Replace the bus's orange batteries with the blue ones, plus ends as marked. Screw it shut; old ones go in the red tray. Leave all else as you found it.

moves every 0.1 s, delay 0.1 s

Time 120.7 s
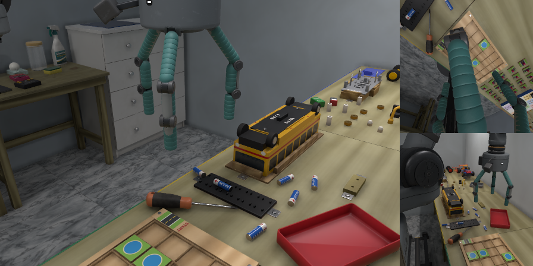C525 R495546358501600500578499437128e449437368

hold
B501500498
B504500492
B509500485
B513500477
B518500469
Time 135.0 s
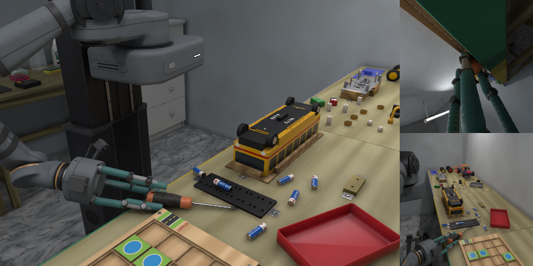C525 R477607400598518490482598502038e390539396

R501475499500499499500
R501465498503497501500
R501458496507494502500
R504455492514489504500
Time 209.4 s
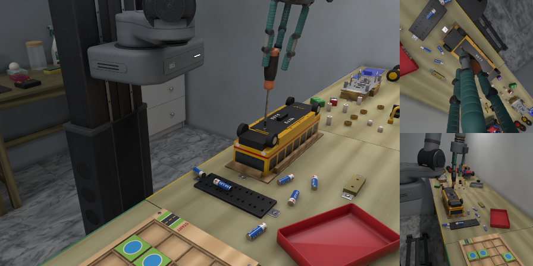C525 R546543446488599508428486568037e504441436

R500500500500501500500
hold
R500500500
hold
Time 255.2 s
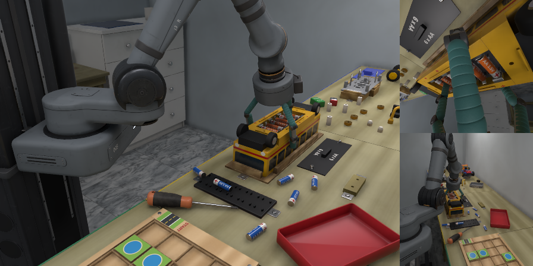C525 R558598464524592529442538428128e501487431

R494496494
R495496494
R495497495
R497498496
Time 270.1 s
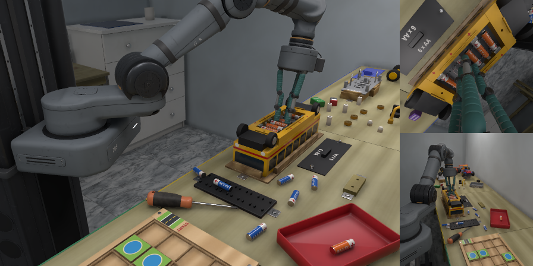C525 R562589468484597480439475425022e521509459

R499502500
R499500500
R499498500
R499494500
R499489500
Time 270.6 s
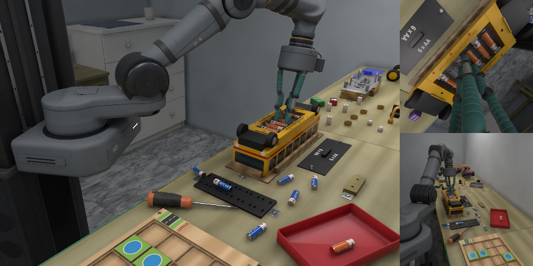C525 R562589468484597480439474425022e520509459

R499484500
R500481500
R500484500
R500491500
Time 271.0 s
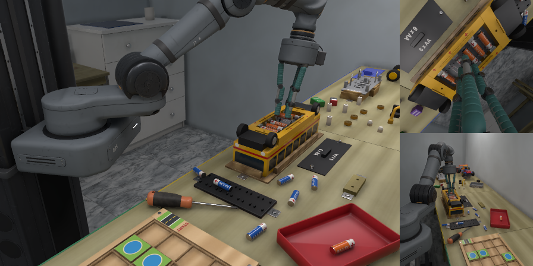C525 R561582468484597481438475425022e520507459

hold
hold
hold
hold
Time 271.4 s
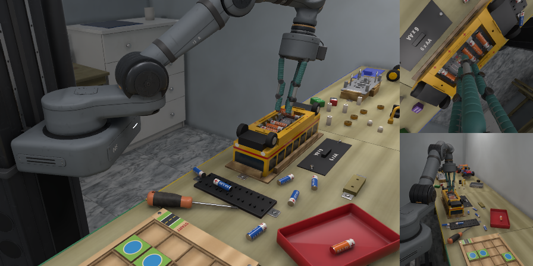C525 R561581468484597480438474426022e520508459

R501499494500505499500
R503498486500511498500
R505498473500520496500
R508499460500528495500
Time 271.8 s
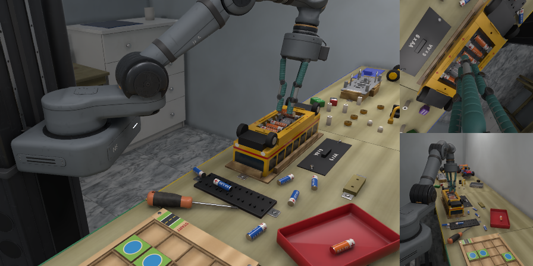C525 R563580462484597483426476437022e520505455

R510499448499533494500
R512500440499534494500
R513502437499534494500
R513503436500533494500
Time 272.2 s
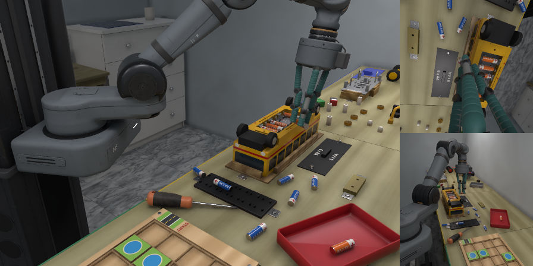C525 R567580441485598489405482474022e520502442

R513505435499532495500
R513506436499532495500
R513509437499532495500
R513511436499532495500
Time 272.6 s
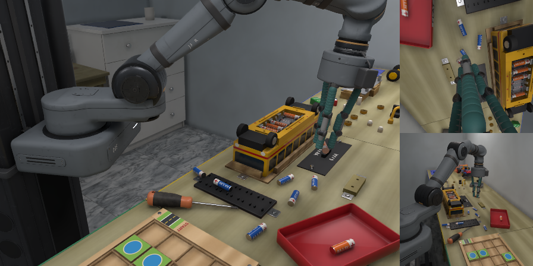C525 R572582414488599495403490523022e522503424

R513514436499533494500
R513519439499534494500
R511525445499534494500
R510531452499532495500
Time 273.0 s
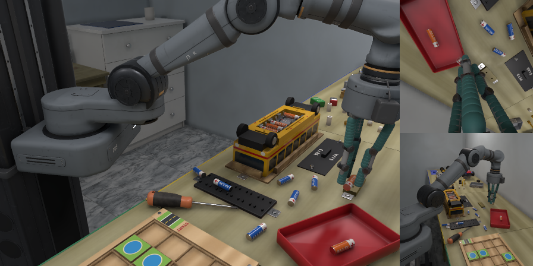C525 R577591384495600500430497571022e526512403

R508535464499527496500
R506535477500520496500
R504529489499512497500
R502521497499505498500
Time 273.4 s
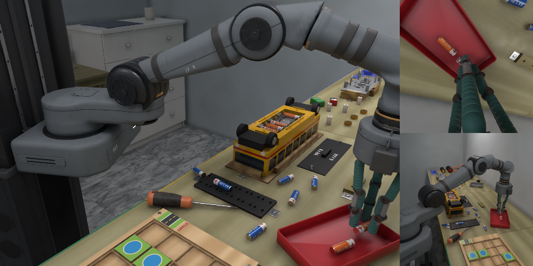C525 R579604372499600501455499589022e527519396

R501513502
R500506502500500500510
R500504501500499500506
R500504501
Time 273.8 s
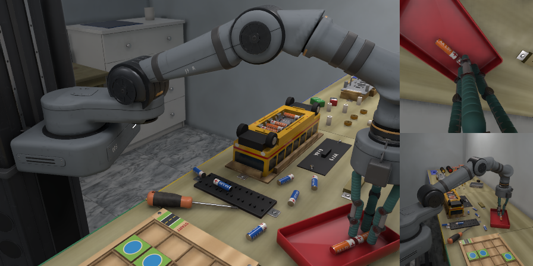C525 R580608372500600500457500590025e528521396

hold
R500499501
hold
hold
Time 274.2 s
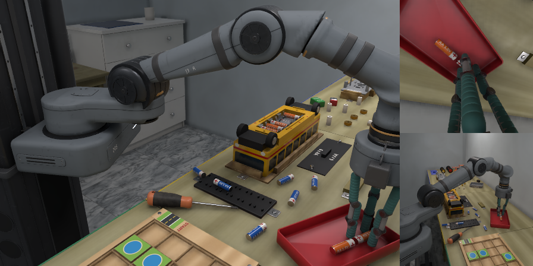C525 R580609372500600500456500590028e528521396

hold
R500496500
R500492500
R499482502500497501500
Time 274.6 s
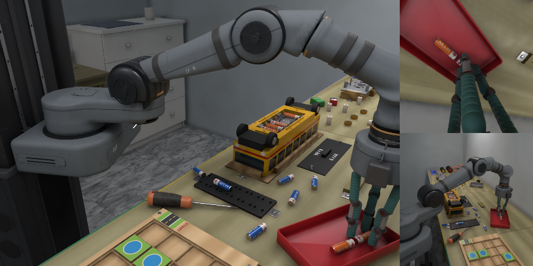C525 R580607372500600500456500590028e528520396

R498473507500492502500
R497464516500485502500
R495460526500479503500
R491463538500473504500
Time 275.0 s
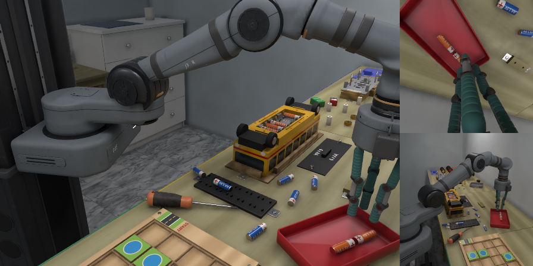C525 R579595377498600499443500582028e526516398

R489469547500469505500
R487476553500468505500
R486481557501467506500
R486486558501468506500
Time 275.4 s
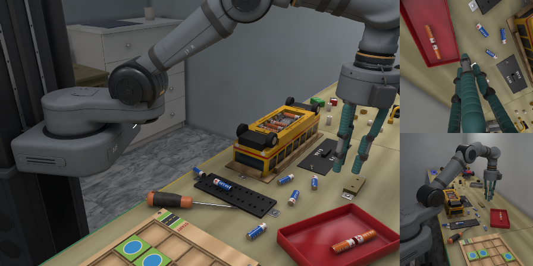C525 R574583397493600497413496549028e523505410

R486489559501469506500
R486492559500469505500
R486494559500469505500
R485495560501470506500
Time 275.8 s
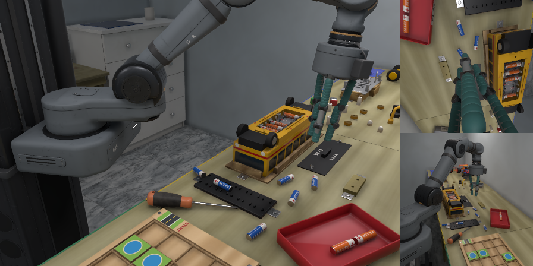C525 R569578423488599492401489503028e519500426

R486498559501470506500
R486500559501468506500
R486502557501467507500
R488505551501468506500
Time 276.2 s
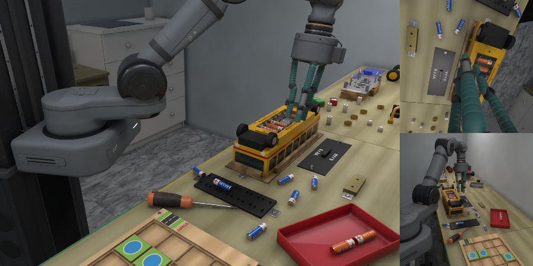C525 R562577451484598486414479453028e517500446

R490507541501471506500
R493506528501478504500
R496505516500485503500
R499503506
